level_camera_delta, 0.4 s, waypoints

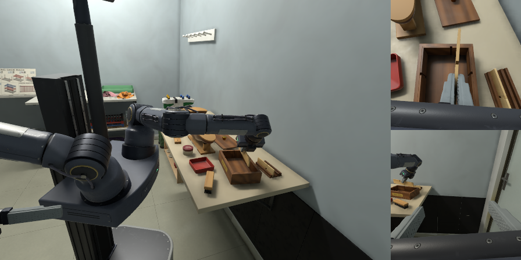R -220 267 201, 95 7 30, 31 -16 -94, 110. L 249 421 802, -2 78 62, 100 0 4, 4. Base. Camera 1358, 2 38 92, 100 -5 0

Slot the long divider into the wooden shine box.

R500500500500500500500 L496517500499489500496 B500500500
